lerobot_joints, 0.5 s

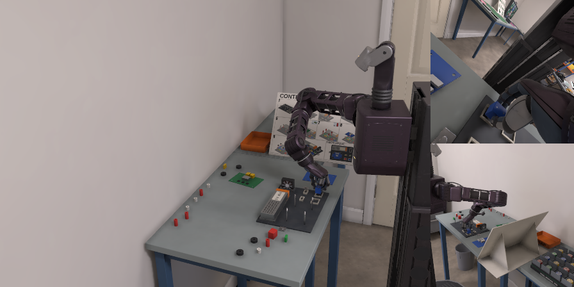R joints 83 50 -115 129 106 -69 -96, 235 -132 43, -1 1 -100, -97 23 1, 18, tips 13 22 104, 20 53 106, 5 53 106, -9 35 47, -18 35 43. Torso joints 649. Base. Camera 268 1549 992, 20 -89 -41, -98 -20 -5
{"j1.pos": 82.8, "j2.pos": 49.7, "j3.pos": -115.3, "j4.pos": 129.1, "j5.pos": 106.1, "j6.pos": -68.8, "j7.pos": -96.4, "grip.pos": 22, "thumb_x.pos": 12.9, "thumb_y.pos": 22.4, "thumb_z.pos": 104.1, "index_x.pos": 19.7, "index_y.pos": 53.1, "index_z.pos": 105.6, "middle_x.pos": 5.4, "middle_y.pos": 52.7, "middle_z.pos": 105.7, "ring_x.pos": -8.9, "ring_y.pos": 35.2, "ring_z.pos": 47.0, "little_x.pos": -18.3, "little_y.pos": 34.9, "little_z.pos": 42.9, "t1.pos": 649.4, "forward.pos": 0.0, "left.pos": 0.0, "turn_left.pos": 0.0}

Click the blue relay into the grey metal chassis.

{"j1.pos": 81.2, "j2.pos": 48.9, "j3.pos": -115.7, "j4.pos": 127.5, "j5.pos": 105.4, "j6.pos": -68.4, "j7.pos": -98.0, "grip.pos": 4, "thumb_x.pos": 13.6, "thumb_y.pos": 31.3, "thumb_z.pos": 101.9, "index_x.pos": 19.1, "index_y.pos": 48.6, "index_z.pos": 104.4, "middle_x.pos": 5.0, "middle_y.pos": 47.5, "middle_z.pos": 104.0, "ring_x.pos": -9.0, "ring_y.pos": 35.4, "ring_z.pos": 46.8, "little_x.pos": -17.7, "little_y.pos": 34.0, "little_z.pos": 43.5, "t1.pos": 649.4, "forward.pos": 0.2, "left.pos": 0.2, "turn_left.pos": 0.0}
